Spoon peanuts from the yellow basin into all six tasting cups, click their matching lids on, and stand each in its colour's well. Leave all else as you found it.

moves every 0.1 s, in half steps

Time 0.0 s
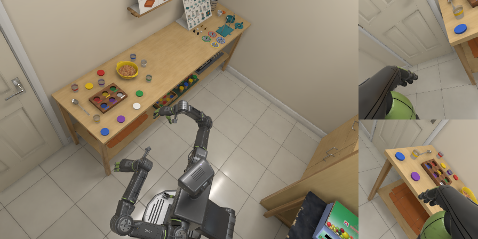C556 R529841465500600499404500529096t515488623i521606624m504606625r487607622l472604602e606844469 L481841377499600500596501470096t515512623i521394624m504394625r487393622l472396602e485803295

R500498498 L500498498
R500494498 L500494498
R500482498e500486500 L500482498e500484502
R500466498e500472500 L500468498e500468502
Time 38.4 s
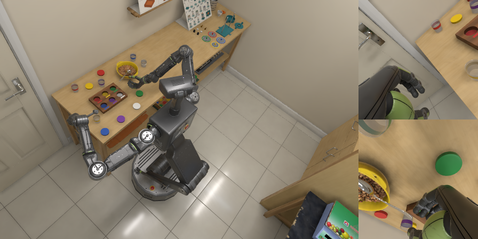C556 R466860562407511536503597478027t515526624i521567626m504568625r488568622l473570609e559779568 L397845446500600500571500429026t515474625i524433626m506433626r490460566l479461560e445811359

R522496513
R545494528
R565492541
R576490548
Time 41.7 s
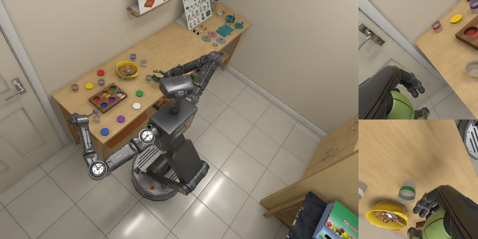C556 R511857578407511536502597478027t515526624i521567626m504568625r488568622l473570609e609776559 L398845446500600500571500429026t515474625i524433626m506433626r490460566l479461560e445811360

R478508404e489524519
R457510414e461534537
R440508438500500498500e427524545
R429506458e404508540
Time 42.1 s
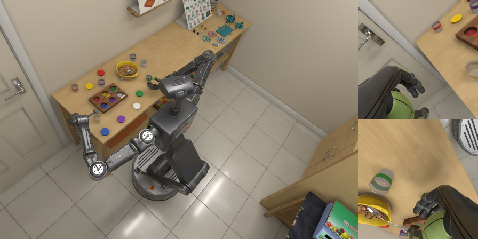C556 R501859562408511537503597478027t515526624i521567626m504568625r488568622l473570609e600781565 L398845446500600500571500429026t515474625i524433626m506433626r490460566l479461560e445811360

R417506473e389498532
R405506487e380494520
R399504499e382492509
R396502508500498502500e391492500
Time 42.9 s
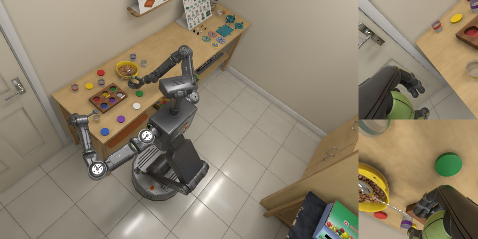C556 R465861562408511536503598478027t515526624i521567626m504568625r488568622l473570609e559780568 L397846446500600500571500429026t515474625i524433626m506433626r490460566l479461560e445811360

R500496502
R504496503
hold
hold
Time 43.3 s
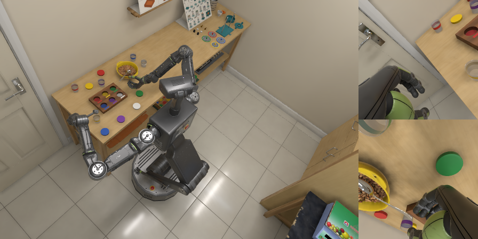C556 R465861562407511536503598478027t515526624i521567626m504568625r488568622l473570609e558779568 L397845446500600500571500429026t515474625i524433626m506433626r490460566l479461560e445811359

hold
R504498501
R506498501
hold
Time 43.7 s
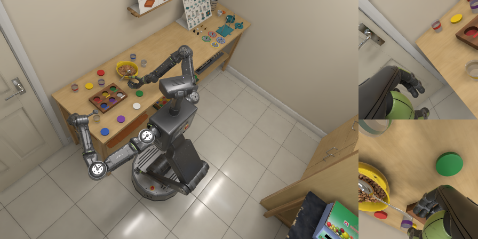C556 R466861563407511536503598478027t515526624i521567626m504568625r488568622l473570609e559779568 L397845446500600500571500429026t515474625i524433626m506433626r490460566l479461560e445811360

hold
hold
hold
hold
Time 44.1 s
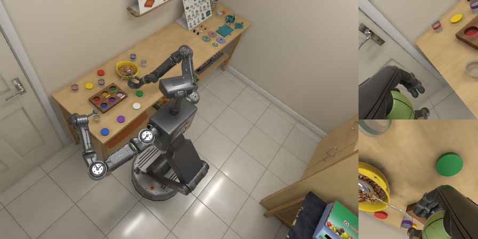C556 R466861563407511536503598478027t515526624i521567626m504568625r488568622l473570609e559779568 L397845446500600500571500429026t515474625i524433626m506433626r490460566l479461560e445811360

hold
hold
R522496513
R545494528
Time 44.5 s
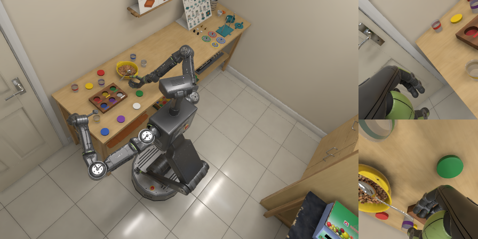C556 R468861565408511536503598478027t515526624i521567626m504568625r488568622l473570609e561779568 L397846446500600500571500429026t515474625i524433626m506433626r490460566l479461560e445811360

R565492541
R576492548
R580492551
R580490551
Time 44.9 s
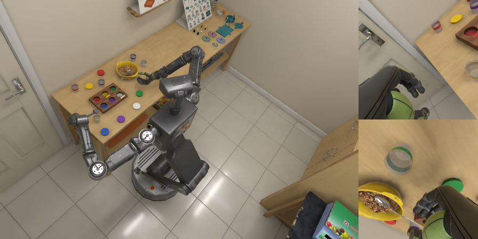C556 R482859573407511536503597478027t515526624i521567626m504568625r488568622l473570609e579779569 L397845446500600500571500429026t515474625i524433626m506433626r490460566l479461560e445811359

R580490553
R580490553
R580490553
R578490551
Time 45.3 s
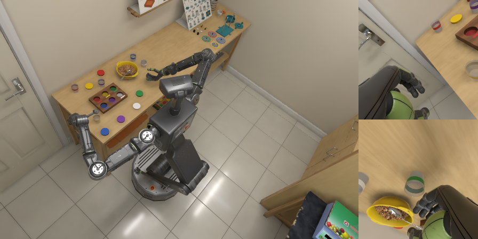C556 R502857586407511535503597478027t515526624i521567626m504568625r488568622l473570609e598777564 L398845446500600500571500429026t515474625i524433626m506433626r490460566l479461560e445811360

R567492543
R550494533
R528496520
hold
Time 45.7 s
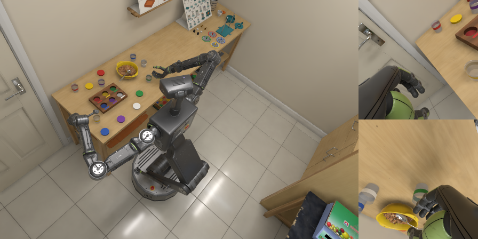C556 R511857591407511536503597478027t515526624i521567626m504568625r488568622l473570609e606776560 L398845446500600500571500429026t515474625i524433626m506433626r490460566l479461560e445811360

hold
hold
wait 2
R500498498
hold
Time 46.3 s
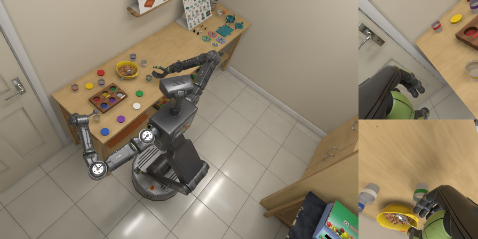C556 R510857591407511536503597478027t515526624i521567626m504568625r488568622l473570609e606776560 L398845446500600500571500429026t515474625i524433626m506433626r490460566l479461560e445811360

hold
R500498500
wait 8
R502500500500500498500
hold
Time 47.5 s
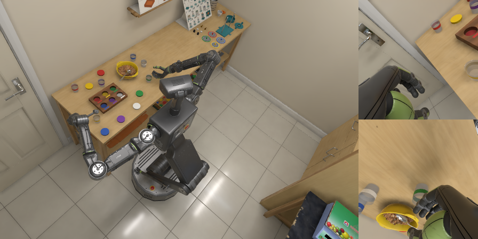C556 R510857591407512536504597478027t515526624i521567626m504568625r488568622l473570609e606776560 L398845446500600500571500429026t515474625i524433626m506433626r490460566l479461560e445811360

hold
R500498498e506508499
Re506508499
Re508508499
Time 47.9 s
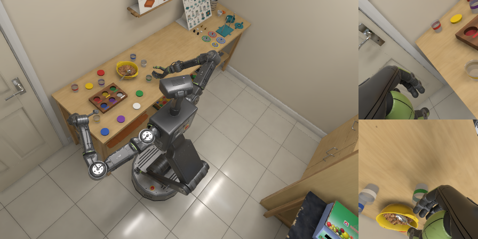C556 R510857591407511536503598478027t515526624i521567626m504568625r488568622l473570609e606776560 L398845446500600500571500429026t515474625i524433626m506433626r490460566l479461560e445811360

Re510512501
R500500500498500500500e518522502
Re532542504
R502498500e548564502
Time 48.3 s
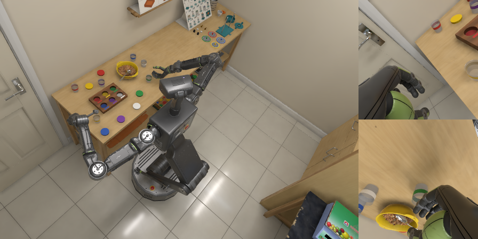C556 R510857591408511536503597478027t515526624i521567626m504568625r488568622l473570609e610781560 L397845446500600500571500429026t515474625i524433626m506433626r490460566l479461560e445811360

Re554582501
Re548588500
R502498500e534578499
Re525564497
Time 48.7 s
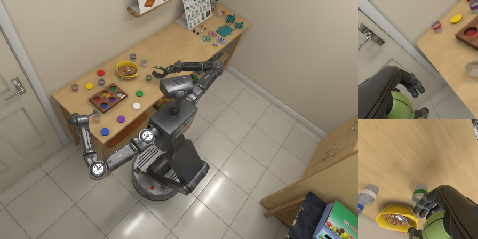C556 R510857591407511536503597477027t515526624i521567626m504568625r488568622l473570609e620799560 L398845446500600500571500429026t515474625i524433626m506433626r490460566l479461560e445811360

Re514550498
Re512538498
hold
hold
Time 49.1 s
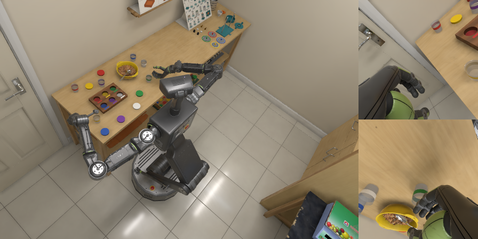C556 R510856591407511536503597478027t515526624i521567626m504568625r488568622l473570609e623807560 L398845446500600500571500429026t515474625i524433626m506433626r490460566l479461560e445811360

hold
hold
R481500487
R459502474
R440504464
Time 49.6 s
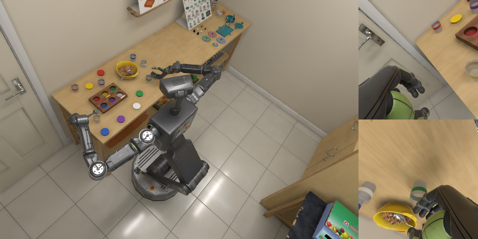C556 R506857588407511536503597477027t515526624i521567626m504568625r488568622l473570609e620814562 L398845446500600500571500429026t515474625i524433626m506433626r490460566l479461560e445811359

R427506456
R422506451
R420504449502502500500
R420504449
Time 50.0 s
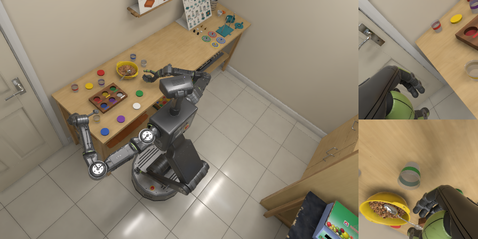C556 R489859578407511536503598478027t515526624i521567626m504568625r488568622l473570609e605839566 L398845446500600500571500429026t515474625i524433626m506433626r490460566l479461560e445811360

R422506449
R424506450
R426506450498500502500
R437504457
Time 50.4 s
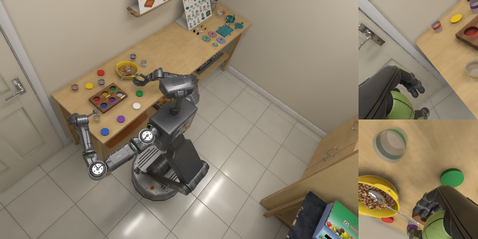C556 R474860568407511536503598478027t515526624i521567626m504568625r488568622l473570609e583852566 L397845446500600500571500429026t515474625i524433626m506433626r490460566l479461560e445811360

R454504470
R476502483
hold
R504498501500500500500
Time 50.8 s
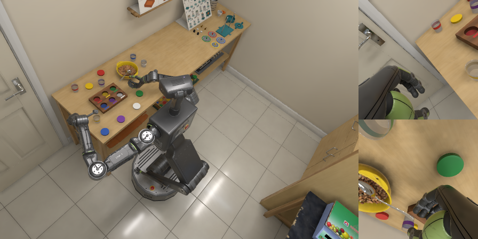C556 R465861563407511536503597478027t515526624i521567626m504568625r488568622l473570609e575855565 L397845446500600500571500429026t515474625i524433626m506433626r490460566l479461560e445811360

hold
hold
R502498500
hold
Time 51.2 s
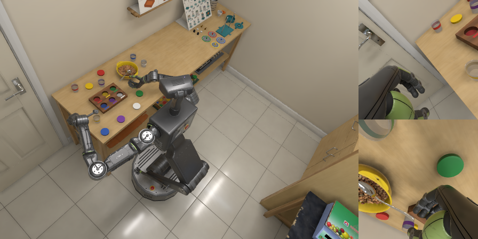C556 R465861563407511536503597478027t515526624i521567626m504568625r488568622l473570609e575855565 L397845446500600500571500429026t515474625i524433626m506433626r490460566l479461560e445811360

hold
hold
hold
R486514502502502500500
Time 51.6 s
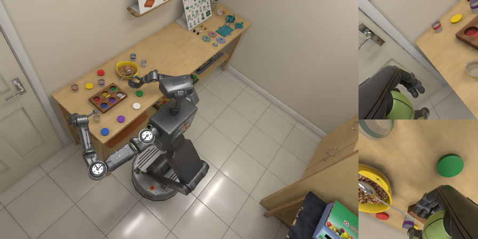C556 R465861563407511536503597478027t515526624i521567626m504568625r488568622l473570609e575855565 L397845446500600500571500429026t515474625i524433626m506433626r490460566l479461560e445811360

R469528504
R461536505502500498500
R461534507502500498500
R463526507
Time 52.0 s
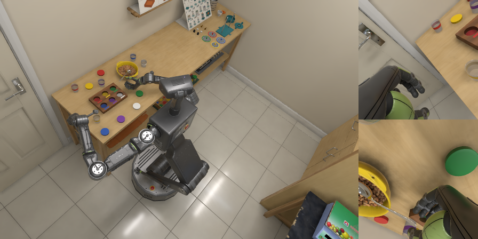C556 R457868564408511537504598479027t515526624i521567626m504568625r488568622l473570609e569858563 L397845446500600500571500429026t515474625i524433626m506433626r490460566l479461560e445811360

R465516507
R470510510
R474506511
R476502511
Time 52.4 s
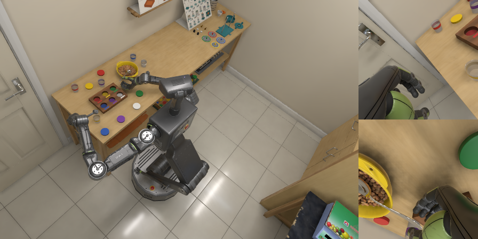C556 R450871566408511537503598479027t515526624i521567626m504568625r488568622l473570609e562859562 L397845446500600500571500429026t515474625i524433626m506433626r490460566l479461560e445811360

R481500510
R489498507
R498498502
hold
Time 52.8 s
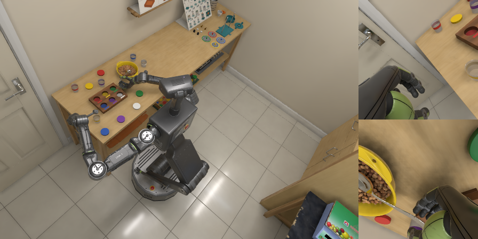C556 R447871567408511537504598480027t515526624i521567626m504568625r488568622l473570609e560859562 L397845446500600500571500429026t515474625i524433626m506433626r490460566l479461560e445811359

hold
hold
hold
R504498501
hold
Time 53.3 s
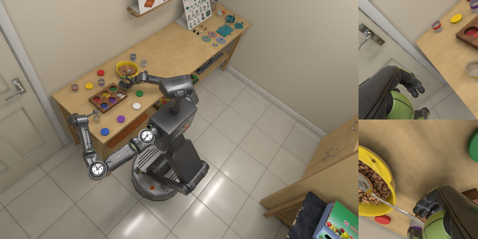C556 R447871567408511537503598480027t515526624i521567626m504568625r488568622l473570609e560859562 L397845446500600500571500429026t515474625i524433626m506433626r490460566l479461560e445811359

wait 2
Rt500506500i500494500m500496500r500495500l500495500
hold
Ri500494500m500496500r500495500l500495500
Rt500505500i500494500m500495500r500495500l500495500
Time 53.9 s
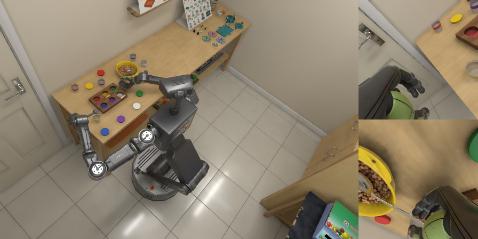C556 R447871567408511537503598480017t515531624i521562626m504564625r488563622l473565609e560859562 L397845446500600500571500429026t515474625i524433626m506433626r490460566l479461560e445811359

Rt500504500i500494500r500495500l500495500
Rt500505500i500494500m500495500r500495500l500495500
Rt500505500i500493500m500495500r500495500l500494500
Rt500505500i500494499m500495500r500495500l500494500
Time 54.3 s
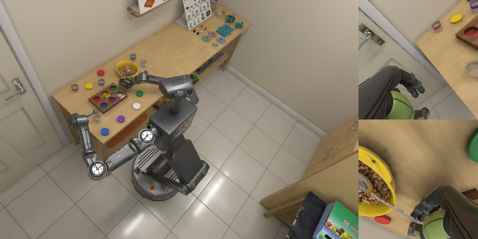C556 R447871567408511537503598480007t515536625i521556626m504559625r488558622l472560609e560859562 L397845446500600500571500429026t515474625i524433626m506433626r490460566l479461560e445811359

Rt500505500i500495499m500495500r500494500l500494500
R504498501t500501500m500495500
Rt500503499m500497500r500496500l500497500
Rt502515494i499491496m500498498r500495500l500496500
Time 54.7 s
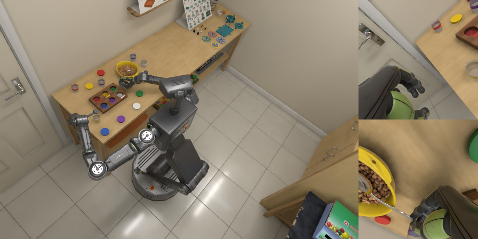C556 R447871567408511537503598480000t515538625i521553626m504553625r488551622l472553609e560859562 L397845446500600500571500429026t515474625i524433626m506433626r490460566l479461560e445811359

Rt503528488i498485494m500496497
Rt504533484i498481491m500494496
Rr501494497
Rt505530485i499479490m501492496
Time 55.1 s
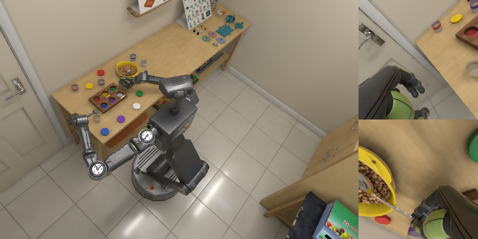C556 R447871567408511537503598480000t514542624i521553626m503553625r487550623l472550609e560859562 L397845446500600500571500429026t515474625i524433626m506433626r490460566l479461560e445811359

hold
Rt504530485
Rm501494497
hold
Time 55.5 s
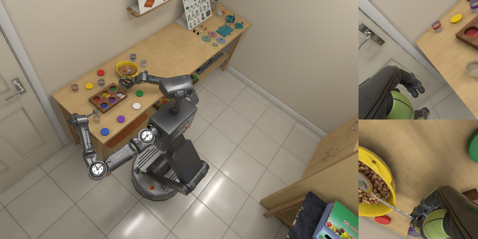C556 R447871567408511537504598480000t515541624i523552626m504553624r487549622l472550609e560859562 L397845446500600500571500429026t515474625i524433626m506433626r490460566l479461560e445811359

hold
hold
hold
R502474500
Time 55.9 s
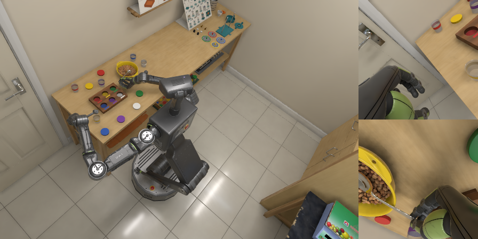C556 R447871567408511537504598480000t516541624i523552626m505553624r487549622l472550609e560859562 L397845446500600500571500429026t515474625i524433626m506433626r490460566l479461560e445811359

R502448500
R502422500
R504410499e474468515
R504414501502502500500
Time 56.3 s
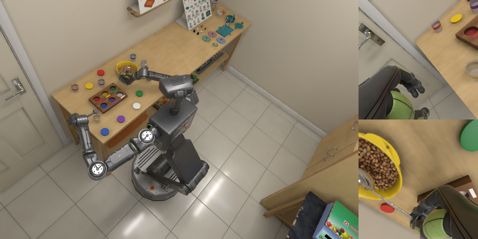C556 R447859567408511537503598480000t516541624i523553626m505552624r487547621l472550609e557853565 L397845446500600500571500429026t515474625i524433626m506433626r490460566l479461560e445811359

R502430500
R502458500
hold
hold
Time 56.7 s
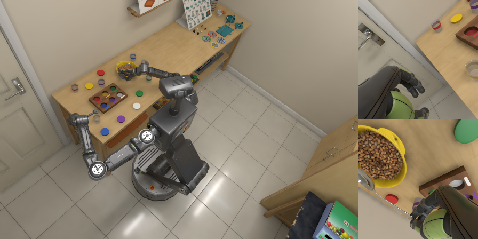C556 R447848567408511538503598480000t516541624i523553626m505552624r487547621l472550609e553849566 L397845446500600500571500429026t515474625i524433626m506433626r490460566l479461560e445811360

R502498500
Re507482511
Re513460522
Ri496478489e517448526
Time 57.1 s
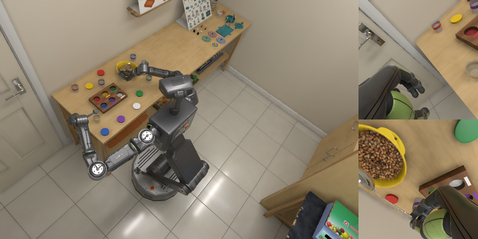C556 R447848567408511538503598480000t516541624i523553626m505552624r487547621l472550609e555845568 L397845446500600500571500429026t515474625i524433626m506433626r490460566l479461560e445811360

Re515448524
Re513448522
R502496498e512446520
R502496500e506456513
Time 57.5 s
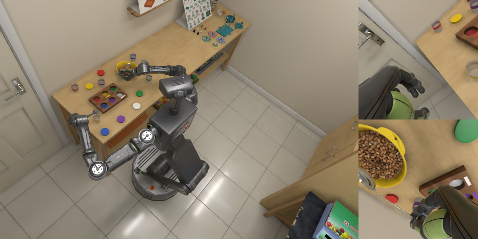C556 R447847567408511538503598480000t516541624i522553626m505552624r487547621l472550609e558833573 L397845446500600500571500429026t515474625i524433626m506433626r490460566l479461560e445811359

Re505476507
hold
hold
Rt502530485m499496498
hold
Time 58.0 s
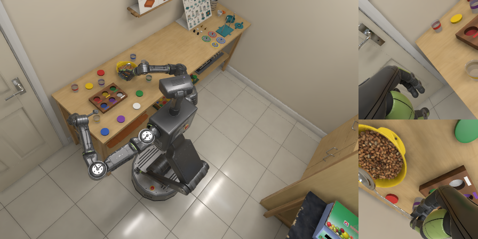C556 R447848567408511538503598480000t516541624i522553626m505552624r487547621l472550609e558830574 L397845446500600500571500429026t515474625i524433626m506433626r490460566l479461560e445811359

R504494501496500501500
R504486503487500504500
R505476505481500510500
R505470507472498512500
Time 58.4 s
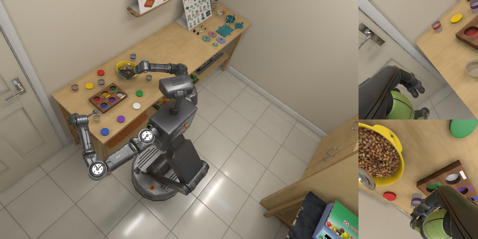C556 R447845568408511537500596472000t516541624i522553626m504552624r487547621l472550609e560830574 L397845446500600500571500429026t515474625i524433626m506433626r490460566l479461560e445811359

R507466509468498514500
R507464509466500514500
R505464507468500512500
R505468507474500511500
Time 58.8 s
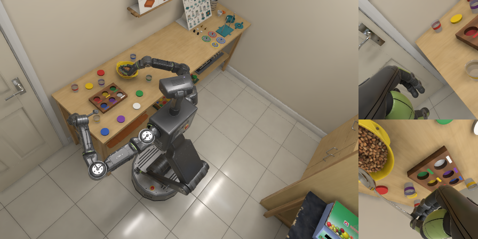C556 R448837570407511534491584447000t516541624i522553626m504552624r487547621l472550609e564830575 L397845446500600500571500429026t515474625i524433626m506433626r490460566l479461560e445811359

R503478504483500510500
R504488503491500505500t501530485i497477488m501496498
hold
hold
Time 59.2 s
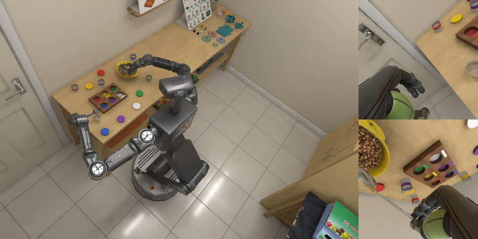C556 R448835570406510533488581442000t515541624i521553626m504552624r487547621l472550609e565830575 L397845446500600500571500429026t515474625i524433626m506433626r490460566l479461560e445811359

hold
R506524503491500505500
R509550505481500508500
R511566508481500510500
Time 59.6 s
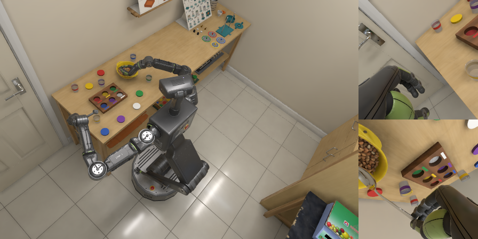C556 R449842571406510533485575435000t515541624i521553626m504552624r487547621l472550609e568834574 L397845446500600500571500429026t515474625i524433626m506433626r490460566l479461560e445811359

R509566507485500508500
R507562505
R503550504500500500500
R505542509509500495500
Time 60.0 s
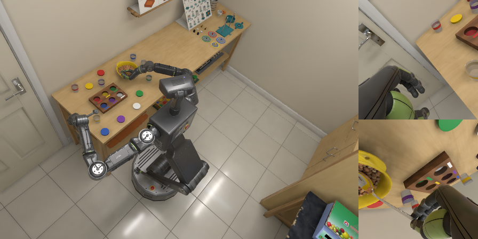C556 R450855572406509533484572433000t515541624i521552626m504553624r487548622l472550609e572840573 L397845446500600500571500429026t515474625i524433626m506433626r490460566l479461560e445811359

R508536515517500492500
R511532522523500491500m500496498r502494497
R511530522526502489500
R510528515528502490500
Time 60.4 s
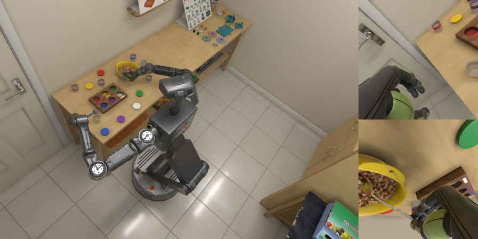C556 R452862576407510535489584447000t515541624i521552626m504553624r488549622l472550609e572841572 L397845446500600500571500429026t515474625i524433626m506433626r490460566l479461560e445811360

R505528507528500490500
R503530504528500488500
R502526500530502488500
R501518496532502488500
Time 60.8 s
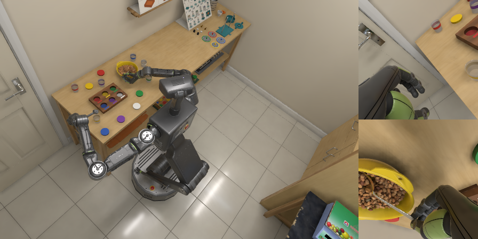C556 R452868577408510537496593464000t515541624i521552626m504553624r488548622l472550609e570842572 L397845446500600500571500429026t515474625i524433626m506433626r490460566l479461560e445811360

R499510492534502488500
R497498490531506498500
R497488490527508510500
R497482490524510519500
